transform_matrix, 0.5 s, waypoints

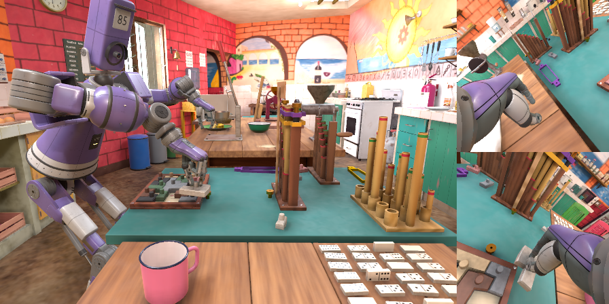R 576 -200 853, 1 1 -100, 99 11 1, 2, tips 15 34 125, 16 58 126, 7 45 63, -10 43 56. L 421 300 950, 0 0 -100, -99 -16 0, 14, tips 15 -26 125, 15 -67 125, 6 -44 74, -10 -40 66. Base. Camera 901 -939 1128, -28 93 -22, 96 29 -1
right matrix: -0.107 0.994 0.013 0.576 0.994 0.107 0.006 -0.200 0.005 0.014 -1.000 0.853; gripper: 0.002; thumb: 0.015 0.034 0.125; index: 0.016 0.058 0.126; middle: 0.007 0.045 0.063; ring: -0.010 0.043 0.056
left matrix: 0.156 -0.988 -0.004 0.421 -0.988 -0.156 0.002 0.300 -0.002 0.003 -1.000 0.950; gripper: 0.014; thumb: 0.015 -0.026 0.125; index: 0.015 -0.067 0.125; middle: 0.006 -0.044 0.074; ring: -0.010 -0.040 0.066
base: 0.000 0.000 0.000

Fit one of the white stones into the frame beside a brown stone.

right matrix: -0.310 0.951 0.003 0.468 0.951 0.310 0.005 -0.179 0.003 0.005 -1.000 0.836; gripper: 0.000; thumb: 0.016 0.048 0.121; index: 0.018 0.043 0.121
left matrix: 0.156 -0.988 -0.003 0.421 -0.988 -0.156 0.003 0.300 -0.003 0.002 -1.000 0.951; thumb: 0.016 -0.026 0.125; middle: 0.007 -0.044 0.073; ring: -0.010 -0.041 0.065
